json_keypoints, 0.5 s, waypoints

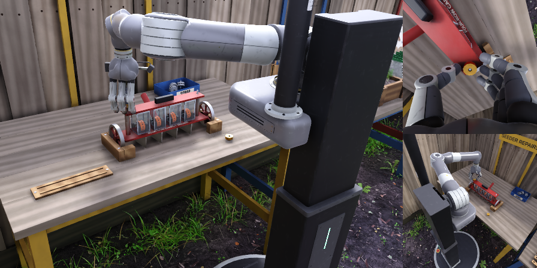R 526 338 181, 0 0 -100, -83 56 0, 42, tips 0 -32 176, 30 29 178, 0 33 178, -30 29 178. Base. Camera -633 756 719, 74 -48 -47, -52 -85 4
{"arm": {"points": [525.7, 338.6, 300.6, 551.7, 320.7, 180.8, 500.2, 355.6, 180.5], "thumb": [0.0, -32.5, 176.0], "index": [30.3, 29.1, 178.0], "middle": [0.0, 32.9, 178.0], "ring": [-30.3, 28.7, 177.6]}, "base": [0.0, 0.0, 0.000]}

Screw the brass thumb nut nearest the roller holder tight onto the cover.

{"arm": {"points": [523.7, 338.0, 300.8, 554.4, 336.4, 181.0, 494.0, 339.1, 180.7], "thumb": [0.0, -32.6, 176.3], "index": [30.3, 30.5, 178.0], "middle": [0.0, 30.7, 178.2], "ring": [-30.3, 30.7, 178.3]}}
